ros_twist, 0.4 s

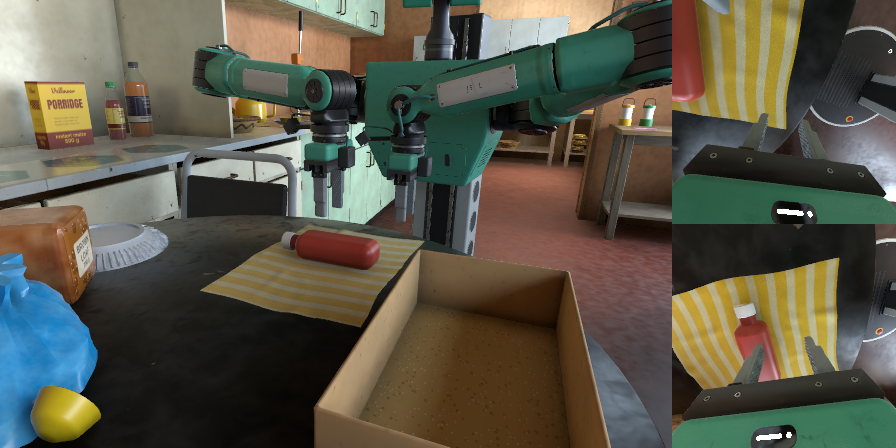R 526 -30 85, 1 0 -100, -99 -11 -1, 60. L 409 74 60, 1 0 -100, -99 -11 -1, 46. Base. Camera 1193 391 303, -81 -50 -31, -52 85 0

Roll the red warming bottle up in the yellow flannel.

right_twist: {linear: {x: -0.160, y: -0.132, z: -0.056}, angular: {x: 0.00, y: -0.01, z: 0.00}}
right_gripper: {position: 0.048}
left_twist: {linear: {x: 0.000, y: 0.000, z: 0.000}, angular: {x: 0.00, y: 0.00, z: 0.00}}
left_gripper: {position: 0.046}
cmd_vel: {linear: {x: 0.000, y: 0.000}, angular: {z: 0.000}}
